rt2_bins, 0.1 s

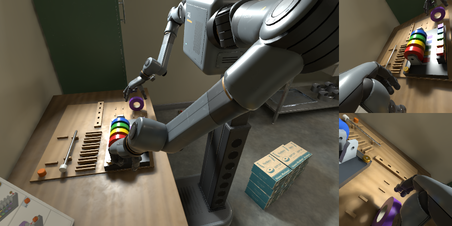R 350 -301 95, 0 0 -100, 100 -7 0, 96, tips 17 -10 123, 29 104 124, 6 104 125, -13 40 67. L 417 279 182, 0 0 -100, -66 75 0, 32, tips 17 -22 123, 26 -71 125, 6 -72 125, -13 -41 67. Base. Camera 394 718 673, -20 -80 -56, -97 23 2

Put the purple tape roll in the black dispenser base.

0 128 127 120 128 128 128 14 128 128 128 127 125 129 128 126 128 128 128 128 128 128 128 128 128 128 168 128 128 128 128 128 128 128 128 128 128 128 128 128 128 128
